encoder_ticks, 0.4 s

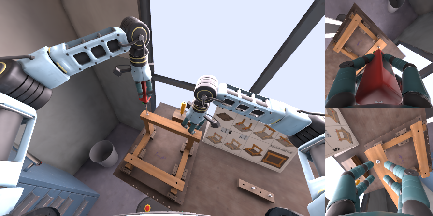R joints 70 44 -73 116 -102 99 119, 414 -136 252, 0 0 -100, -64 77 0, 21, tips 19 -19 131, 19 19 131, -19 18 131, -19 -18 131. L joints 100 24 -85 83 -83 100 78, 506 78 379, 1 1 -100, 95 31 2, 17, tips 19 16 130, 19 -17 130, -19 -18 130, -19 17 130. Torso joints 809. Base. Head 0 49. Camera 130 -1 707, 66 0 -75, 0 -100 0
2848,2547,1218,3363,890,3172,3401,21,19,-19,131,19,19,131,-19,18,131,-19,-18,131,3186,2322,1077,2993,1105,3182,2932,17,19,16,130,19,-17,130,-19,-18,130,-19,17,130,809,0,0,2048,2049,2603

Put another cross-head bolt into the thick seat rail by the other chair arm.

2853,2543,1222,3360,897,3179,3402,21,19,-19,131,19,19,131,-19,18,131,-19,-18,131,3181,2322,1074,2991,1103,3177,2929,2,17,-11,117,23,26,98,-15,26,97,-16,-26,93,809,0,0,2048,2051,2603
